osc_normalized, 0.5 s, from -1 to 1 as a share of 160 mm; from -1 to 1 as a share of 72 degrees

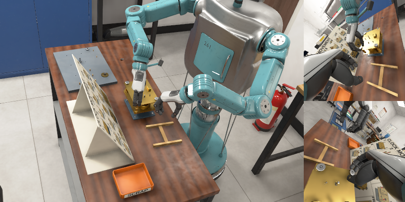R 564 -43 970, 4 2 -100, 77 64 4, 19, tips 15 30 124, 24 64 125, 7 65 125. L 558 123 1031, 0 0 -100, -42 91 0, 33, tips 16 -23 124, 21 -71 126, 4 -71 126. Base. Camera 1267 646 1892, -55 -48 -68, -73 67 12

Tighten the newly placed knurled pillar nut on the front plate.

[0.017, -0.004, -0.004, 0.000, -0.002, 0.633, 0.56, -0.003, -0.006, -0.002, 0.000, 0.000, 0.000, 0.000, 0.000, 0.000, 0.000, 0.000, 0.000, 0.000, 0.000, 0.000, 0.29, 0.000, 0.000, 0.000, 0.000, 0.000, 0.000, 0.000, 0.000, 0.000, 0.000, 0.000, 0.000]
